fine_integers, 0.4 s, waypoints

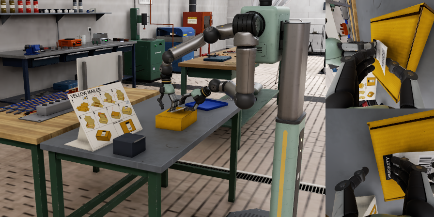R 609 3 91, -5 0 -100, -100 2 5, 53, tips 0 -36 145, 23 35 147, 0 35 147, -23 33 147. L 497 3 116, 81 1 -58, -58 1 -81, 23, tips 0 21 145, 23 -19 146, 0 -19 146, -23 -19 146. Base. Camera -503 2035 661, 48 -85 -24, -87 -49 0
60939,298,9116,21770,-22133,-623,5340,0,-3610,14511,2303,3477,14679,0,3499,14669,-2303,3345,14659,49690,252,11552,-16439,16506,-8269,2284,0,2120,14545,2303,-1863,14623,0,-1934,14647,-2303,-1861,14616,0,0,0

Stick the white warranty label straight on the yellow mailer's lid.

60986,268,8271,21859,-22228,-476,5119,0,-3527,14506,2303,3657,14678,0,3281,14668,-2303,3457,14662,49417,184,11693,-16463,16505,-8267,2274,0,2073,14504,2303,-1799,14592,0,-1921,14652,-2303,-1874,14611,-7,5,1
